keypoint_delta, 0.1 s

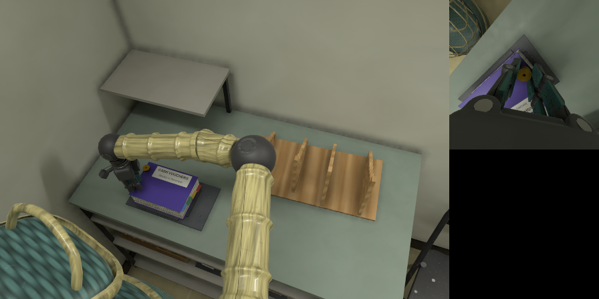R -452 1108 681, -1 100 1, -17 -1 98, 25. Base. Camera 1213, -9 80 59, 99 11 0

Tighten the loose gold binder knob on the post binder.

R500500500488500505514501495 B500500500
